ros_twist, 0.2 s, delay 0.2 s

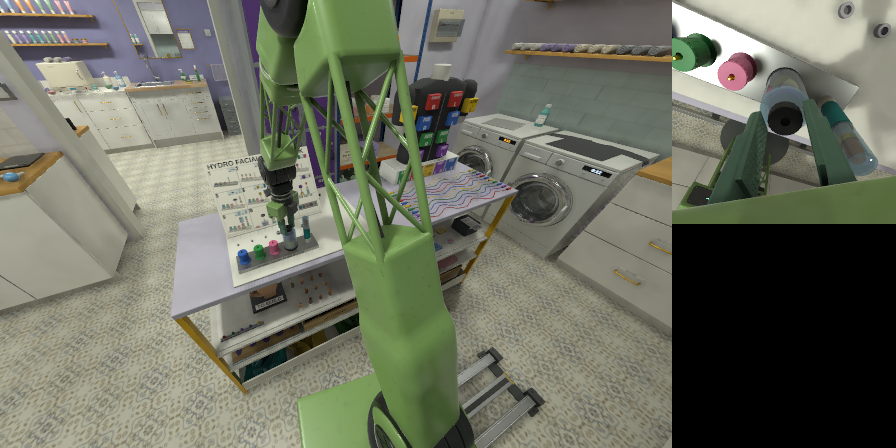R 653 175 958, 0 1 -100, 74 -67 0, 36. Base. Head -16 40. Camera 22 172 1495, 74 -21 -64, -27 -96 0

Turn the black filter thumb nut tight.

twist: {linear: {x: 0.000, y: 0.000, z: 0.000}, angular: {x: -0.01, y: 0.00, z: 1.53}}
gripper: {position: 0.036}
cmd_vel: {linear: {x: 0.000, y: 0.000}, angular: {z: 0.00}}
head: {pan: 0.00, tilt: 0.00}
